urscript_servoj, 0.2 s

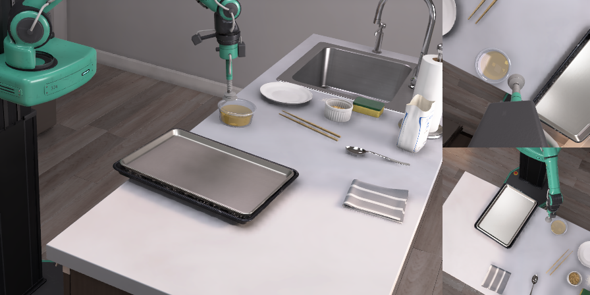R joints -39 35 15 73 -1 49 7, 492 350 111, 11 7 -99, 55 -84 0, 40. Torso joints 792. Camera 1167 -1298 886, -34 82 -47, 90 43 9
servoj([-0.6846, 0.6124, 0.2690, 1.2676, -0.0188, 0.8616, 0.1138])
rq_move(0)
set_torso([0.792])

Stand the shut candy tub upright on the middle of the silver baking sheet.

servoj([-0.7424, 0.7074, 0.2366, 1.1629, 0.0068, 0.8962, 0.0175])
